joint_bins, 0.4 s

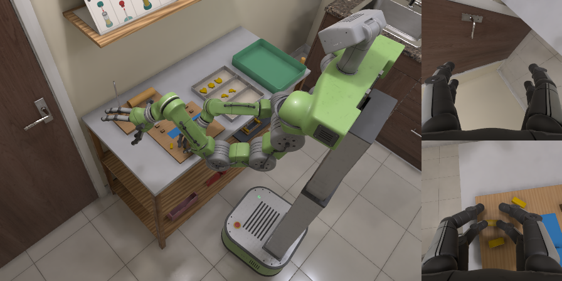R joints -37 1 60 29 46 -71 63, 494 236 894, 14 60 -79, 97 -24 0, 25, tips 18 -20 146, 18 20 147, -18 16 147, -18 -16 148. L joints 30 17 41 92 137 124 134, 591 493 1218, 66 38 -65, -58 -29 -76, 126, tips 18 74 147, 18 -74 147, -18 -74 147, -18 74 147. Torso joints 770. Base. Camera -69 919 2190, 31 -50 -81, -78 -62 8

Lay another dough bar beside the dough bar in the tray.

132 114 150 135 134 108 138 50 128 128 128 128 128 128 128 128 128 128 128 128 128 128 128 128 128 128 128 255 128 128 128 128 128 128 128 128 128 128 128 128 128 128 128 128
